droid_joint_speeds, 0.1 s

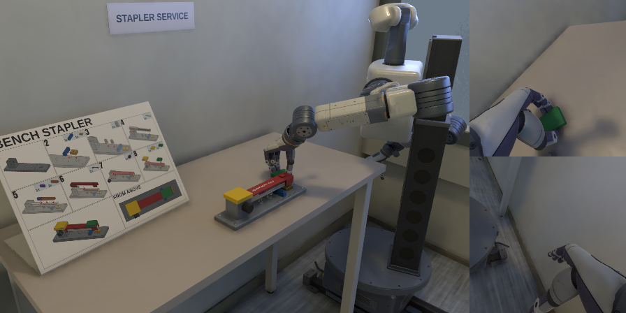R joints -56 -1 38 110 75 -50 -79, 101 -380 462, 0 0 -100, 97 26 0, 96, tips 15 -12 123, 21 106 124, 4 106 125, -13 107 122, -28 104 102. L joints 60 124 -75 117 130 -46 -53, 308 508 817, 0 1 -100, -86 51 0, 35, tips 15 -20 124, 24 -70 126, 7 -70 125, -10 -40 61, -21 -40 55. Torso joints 510. Base. Camera -40 1607 1339, 39 -84 -38, -91 -42 0

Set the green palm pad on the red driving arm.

[0.00, 0.00, 0.00, 0.00, 0.00, 0.00, 0.00, 0.00, 0.000, 0.000, 0.000, 0.000, 0.000, 0.000, 0.000, 0.000, 0.000, 0.000, 0.000, 0.000, 0.000, 0.000, 0.000, 0.02, 0.06, 0.17, -0.03, 0.06, -0.18, 0.05, 0.79, 0.009, 0.003, -0.004, 0.000, 0.000, 0.000, 0.000, 0.000, 0.000, 0.000, 0.000, 0.000, -0.002, -0.001, -0.012, 0.000, 0.000, 0.000, 0.00]
